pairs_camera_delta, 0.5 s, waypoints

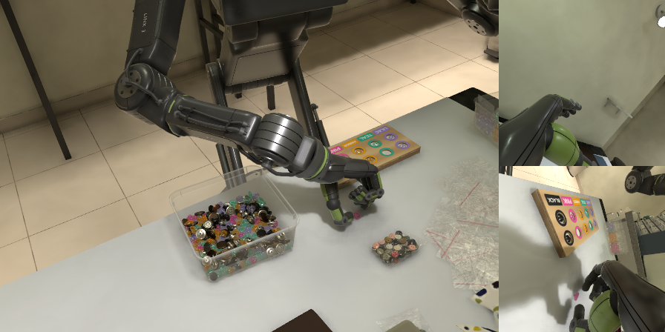R 187 86 816, 39 88 25, 74 -47 49, 12, tips 17 28 106, 18 66 108, 6 43 75, -10 40 66, -21 39 59. L 310 -243 599, -78 52 -36, -55 -29 78, 96, tips 15 12 123, 21 -106 124, 4 -106 125, -13 -107 122, -28 -104 102. Camera 602, -9 -78 -62

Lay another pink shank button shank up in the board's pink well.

R: position x=+3 y=+7 z=+8 rotation rx=-0.1 ry=-1.0 rz=-0.7 grip=-2 thumb thumb_x=+0 thumb_y=+2 thumb_z=+0 index index_x=+0 index_y=-3 index_z=+0 middle middle_x=+0 middle_y=-1 middle_z=-1 ring ring_x=+0 ring_y=+1 ring_z=-1 little little_x=+0 little_y=+0 little_z=+0 | L: position x=+0 y=+0 z=+0 rotation rx=+0.0 ry=+0.0 rz=+0.0
